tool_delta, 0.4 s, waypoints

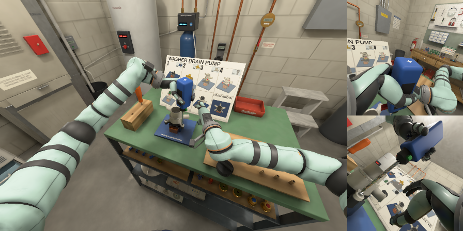R 99 365 399, -8 66 75, -5 -75 66, 60, tips 12 3 105, 20 75 106, 6 75 105. L 44 248 349, 50 51 -70, -81 -1 -59, 28, tips 13 -15 104, 20 -53 105, 6 -58 105. Base. Head 10 32. Camera 478, -2 68 73, 100 3 0

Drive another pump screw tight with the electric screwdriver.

R500500501500500500499t500500500i500500500m500499500 L495500501500500500485t497475493i498511497m498516494 B500500500
